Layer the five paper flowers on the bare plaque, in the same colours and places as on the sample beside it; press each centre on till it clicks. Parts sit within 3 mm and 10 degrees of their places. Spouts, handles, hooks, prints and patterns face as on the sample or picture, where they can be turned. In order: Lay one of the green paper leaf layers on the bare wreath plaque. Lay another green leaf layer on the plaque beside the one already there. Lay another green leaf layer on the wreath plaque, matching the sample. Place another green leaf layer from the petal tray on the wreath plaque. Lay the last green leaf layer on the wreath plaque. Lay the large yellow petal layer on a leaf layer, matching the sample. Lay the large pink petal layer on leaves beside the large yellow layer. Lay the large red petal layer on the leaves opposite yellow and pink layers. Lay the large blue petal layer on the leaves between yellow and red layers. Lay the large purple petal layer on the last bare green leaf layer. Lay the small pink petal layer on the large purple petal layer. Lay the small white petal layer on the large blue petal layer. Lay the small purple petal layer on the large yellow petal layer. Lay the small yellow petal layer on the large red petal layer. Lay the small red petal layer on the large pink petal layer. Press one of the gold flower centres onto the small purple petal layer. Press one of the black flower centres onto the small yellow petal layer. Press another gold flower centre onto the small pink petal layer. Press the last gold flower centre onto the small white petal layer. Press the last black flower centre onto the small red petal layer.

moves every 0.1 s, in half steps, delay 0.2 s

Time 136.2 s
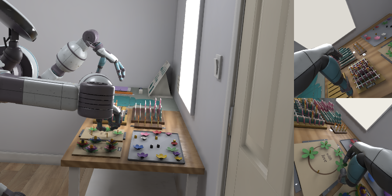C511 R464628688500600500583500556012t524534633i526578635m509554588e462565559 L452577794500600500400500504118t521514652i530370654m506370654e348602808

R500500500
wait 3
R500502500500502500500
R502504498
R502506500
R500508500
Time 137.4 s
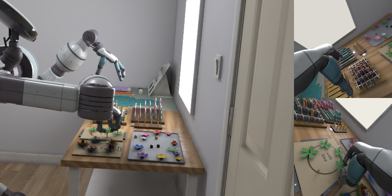C511 R465630688500600500584500555012t524534633i526578635m509554588e462566559 L452577794500600500400500504118t521514652i530370654m506370654e348602808

R500510500
R500510500
R500512500
R500512500
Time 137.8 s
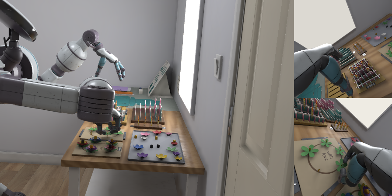C511 R465632688500600500584500555012t524534633i526578635m509554588e461568559 L452577794500600500400500504118t521514652i530370654m506370654e348602808

R500512500
R500510500
hold
hold
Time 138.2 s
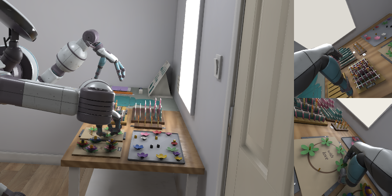C511 R465634688500600500584500555012t524534633i526578635m509554588e461570559 L452577794500600500400500504118t521514652i530370654m506370654e348602808

hold
Ri500501500
Rt500498500i499505500m500500502
Rt500494501i499509500m500500504
Rt500493501i499509500m500500504
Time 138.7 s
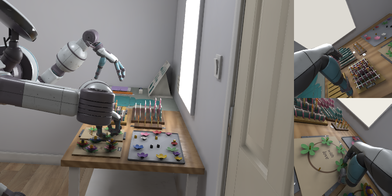C511 R465635688500600500584500555012t524534633i526579635m509554588e461570559 L452577794500600500400500504118t521514652i530370654m506370654e348602808

hold
hold
hold
hold
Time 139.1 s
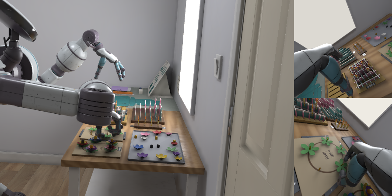C511 R465635688500600500584500555023t524527634i525588635m509554592e461570559 L452577794500600500400500504118t521514652i530370654m506370654e348602808

R500494500e502488500
R500482500
R504468498
R512458495
R531462486
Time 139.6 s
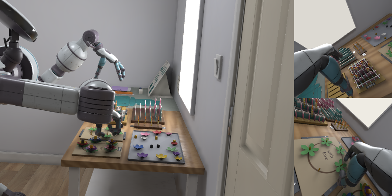C511 R465633688500600500584500555024t524527634i525589635m509554592e462569559 L453577794500600500400500504118t521514652i530370654m506370654e348603808

R558472474500498500500e490476465
R582486463e487482455
R599494456500498500500e485490453
R605500454e485500455
